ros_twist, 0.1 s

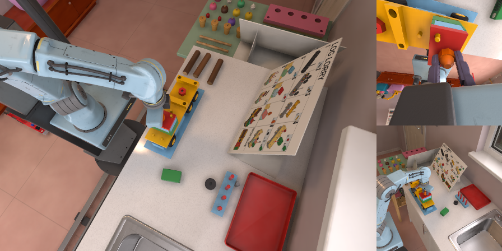R 464 64 160, 0 0 -100, 41 -91 0, 27. Base. Camera 709 -151 769, -21 32 -92, 90 42 -6

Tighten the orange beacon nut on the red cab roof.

twist: {linear: {x: 0.027, y: 0.005, z: -0.001}, angular: {x: -0.04, y: -0.02, z: -2.03}}
gripper: {position: 0.000}
cmd_vel: {linear: {x: 0.000, y: 0.000}, angular: {z: 0.00}}
